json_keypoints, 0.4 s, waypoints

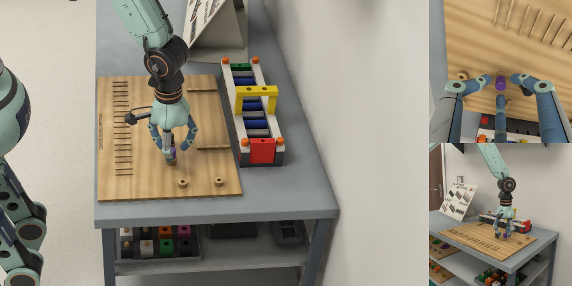R 451 -210 912, 6 2 -100, 23 97 4, 40, tips 0 -27 147, 25 14 147, -25 15 147. Base. Camera 344 -1460 1951, 13 77 -63, 99 -11 6
{"arm": {"points": [443.8, -213.2, 1031.9, 444.4, -239.7, 911.1, 458.3, -180.9, 913.3], "thumb": [0.0, -27.2, 146.8], "index": [24.7, 13.9, 146.9], "middle": [-25.1, 14.8, 146.7]}, "base": [0.0, 0.0, 0.000]}

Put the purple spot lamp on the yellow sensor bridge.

{"arm": {"points": [443.7, -212.3, 1022.7, 446.9, -230.3, 902.4, 456.3, -190.6, 903.6], "thumb": [0.0, -17.6, 143.2], "index": [11.8, 7.0, 141.6], "middle": [-13.6, 7.3, 142.0]}}
